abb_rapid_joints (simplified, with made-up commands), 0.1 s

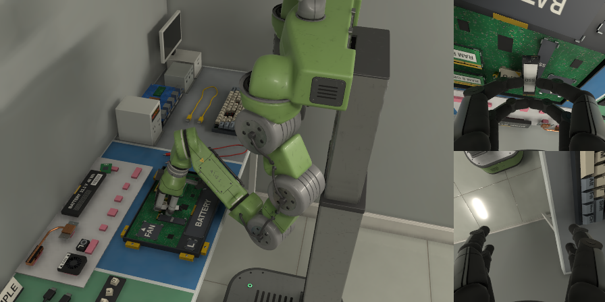R joints 82 -16 79 47 124 143 57, 138 -613 81, 0 0 -100, 96 -27 0, 126, tips 18 -74 147, 18 74 147, -18 74 147, -18 -74 147. L joints -24 -33 40 114 38 -134 -7, 384 115 51, 32 7 -94, -24 97 -1, 16, tips 18 16 131, 18 -16 131, -18 -6 130, -18 6 130. Torso joints 678. Base. Camera -48 1121 1109, 18 -77 -62, -97 -25 2
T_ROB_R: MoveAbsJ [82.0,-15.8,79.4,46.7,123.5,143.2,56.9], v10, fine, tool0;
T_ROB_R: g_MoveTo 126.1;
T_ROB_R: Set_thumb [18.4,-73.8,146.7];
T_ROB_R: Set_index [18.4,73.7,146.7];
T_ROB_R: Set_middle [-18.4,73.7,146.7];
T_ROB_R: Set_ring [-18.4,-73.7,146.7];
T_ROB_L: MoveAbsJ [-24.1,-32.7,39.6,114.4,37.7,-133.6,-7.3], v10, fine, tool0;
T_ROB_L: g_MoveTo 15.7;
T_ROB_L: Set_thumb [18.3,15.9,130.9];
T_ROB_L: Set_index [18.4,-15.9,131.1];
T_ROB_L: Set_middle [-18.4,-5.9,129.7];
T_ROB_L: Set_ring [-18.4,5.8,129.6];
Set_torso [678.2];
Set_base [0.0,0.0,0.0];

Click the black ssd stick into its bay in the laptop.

T_ROB_R: MoveAbsJ [82.0,-15.8,79.4,46.8,123.5,143.2,57.0], v10, fine, tool0;
T_ROB_R: Set_ring [-18.4,-73.6,146.7];
T_ROB_L: MoveAbsJ [-19.5,-34.7,34.3,119.7,38.0,-126.7,-25.8], v300, fine, tool0;
T_ROB_L: g_MoveTo 0.9;
T_ROB_L: Set_thumb [18.3,8.9,126.9];
T_ROB_L: Set_index [18.4,-6.4,126.1];
T_ROB_L: Set_middle [-18.4,0.4,126.4];
T_ROB_L: Set_ring [-18.4,-0.4,126.4];
Set_base [0.0,-0.1,0.0];
